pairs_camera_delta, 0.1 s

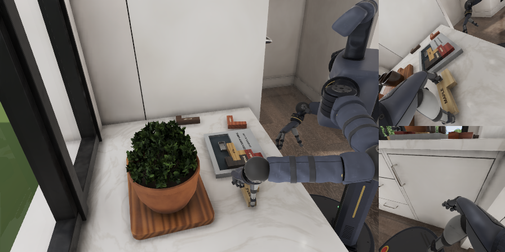R 538 107 1530, 12 99 -7, -99 12 -6, 96, tips 15 -12 123, 21 106 124, 4 106 125, -13 107 122, -28 104 102. L 202 229 993, 6 84 53, 14 52 -84, 83, tips 15 2 125, 24 -96 126, 6 -97 125, -10 -40 61, -21 -39 55. Base. Camera 1649, -6 -84 -53

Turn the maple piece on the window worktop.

L: position x=+0 y=-5 z=-3 grip=-15 thumb thumb_x=+1 thumb_y=-35 thumb_z=-2 index index_x=-1 index_y=+17 index_z=+1 middle middle_x=+0 middle_y=+19 middle_z=-1 ring ring_x=+0 ring_y=+0 ring_z=-2 little little_x=+0 little_y=+0 little_z=-1 | base forward=+0 left=+0 turn_left=+0.0
